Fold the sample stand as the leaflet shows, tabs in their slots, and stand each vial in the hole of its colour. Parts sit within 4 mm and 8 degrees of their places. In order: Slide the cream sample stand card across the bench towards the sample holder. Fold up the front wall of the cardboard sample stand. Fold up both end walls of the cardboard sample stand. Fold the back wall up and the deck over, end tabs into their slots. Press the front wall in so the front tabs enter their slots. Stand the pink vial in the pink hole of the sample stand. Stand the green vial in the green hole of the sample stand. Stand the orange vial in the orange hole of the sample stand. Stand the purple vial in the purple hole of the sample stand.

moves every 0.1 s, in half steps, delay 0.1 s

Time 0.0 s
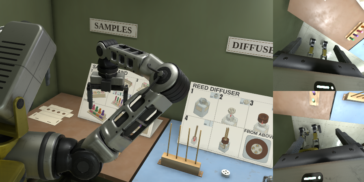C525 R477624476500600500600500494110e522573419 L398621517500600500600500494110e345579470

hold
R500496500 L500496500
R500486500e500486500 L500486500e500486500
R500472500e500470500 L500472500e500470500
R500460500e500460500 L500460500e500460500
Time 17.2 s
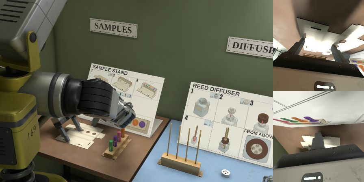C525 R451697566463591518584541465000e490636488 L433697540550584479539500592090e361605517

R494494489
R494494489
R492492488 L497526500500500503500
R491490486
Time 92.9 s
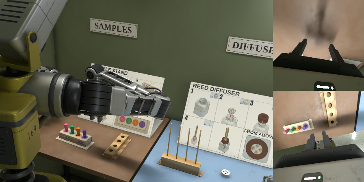C525 R461661518501600500590499456026e521620480 L399686573500600500540500592075e363604517

done
